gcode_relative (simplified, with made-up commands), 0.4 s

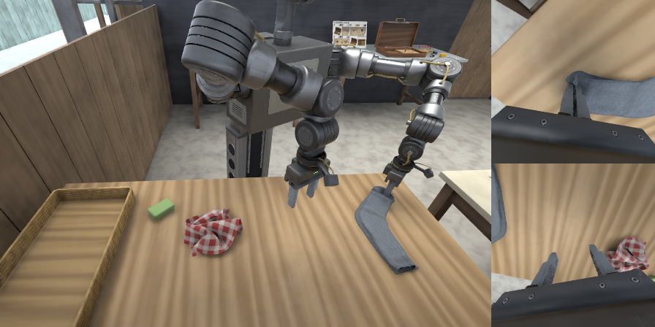R 437 -218 201, 0 0 -100, 0 -100 0, 60. L 488 243 21, 0 -4 -100, 22 -98 4, 3. Base. Camera 740 -625 683, -65 46 -61, 56 83 3

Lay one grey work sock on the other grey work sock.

T2 G91 G1 X26.3 Y-33.8 Z60.0 A2.3 B0.7 C7.6 S0.4
